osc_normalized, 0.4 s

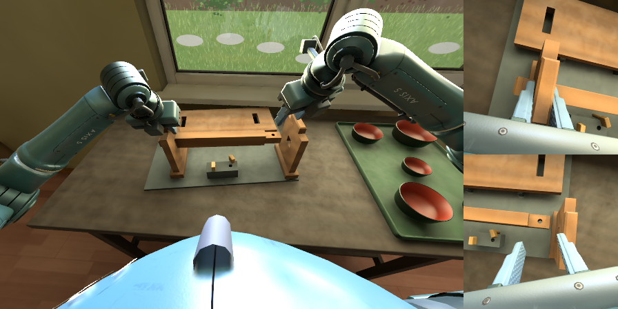R 467 -179 217, 43 8 -90, 30 -95 6, 48. L 515 149 156, 50 -3 -87, 0 -100 3, 20. Base. Camera 109 -6 478, 68 -5 -73, -7 -100 0

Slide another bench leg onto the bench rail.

[-0.061, -0.232, -0.036, 0.095, -0.086, -0.387, 0.13, 0.000, 0.000, 0.000, 0.000, 0.000, 0.000, 0.99, 0.000, 0.000, 0.000]
